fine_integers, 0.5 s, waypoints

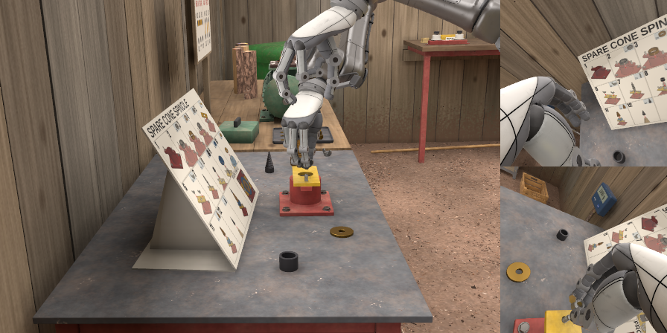R 618 -17 126, 1 1 -100, 51 86 1, 9, tips 16 37 134, 26 62 135, 7 61 135, -11 47 60. L 620 190 308, 0 -1 -100, -94 -35 1, 54, tips 13 -16 134, 25 -86 136, 7 -86 135, -11 -44 72. Base. Camera 671 1179 474, 5 -96 -29, -100 -5 -3
61825,-1713,12637,8222,30269,135,898,1622,3655,13438,2585,6231,13546,654,6115,13522,-1078,4689,6032,61985,18986,30772,25779,-17830,14,5393,1292,-1598,13378,2546,-8594,13555,686,-8629,13541,-1084,-4351,7153,0,0,0

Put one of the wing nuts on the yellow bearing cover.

61575,-2721,11575,8044,30443,72,0,1629,4972,12999,2444,5563,13327,621,5358,13176,-1077,4698,6036,62069,18976,30740,25774,-17827,10,5372,1252,-1567,13382,2542,-8592,13558,682,-8657,13537,-1084,-4322,7086,5,-1,-3
